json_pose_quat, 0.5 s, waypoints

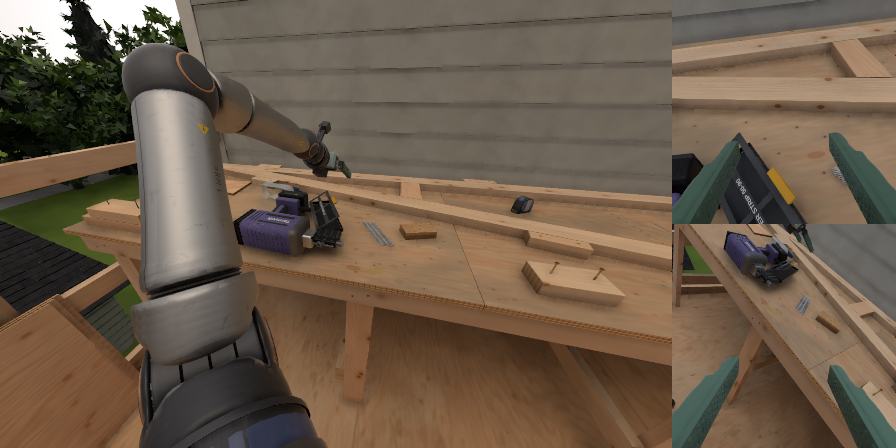R 395 -56 266, 11 90 -43, 94 4 33, 80. L 452 693 203, 67 50 -55, 62 -79 3, 80. Camera 86 77 428, 44 74 -50, 86 -51 0
{"right": {"position": [0.395, -0.056, 0.266], "rotation": [0.275, -0.516, -0.668, -0.460], "gripper": 0.080}, "left": {"position": [0.452, 0.693, 0.203], "rotation": [0.143, -0.830, -0.294, -0.453], "gripper": 0.080}}

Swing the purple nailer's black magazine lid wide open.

{"right": {"position": [0.394, -0.056, 0.266]}, "left": {"position": [0.450, 0.719, 0.180], "rotation": [0.210, -0.779, -0.424, -0.410]}}
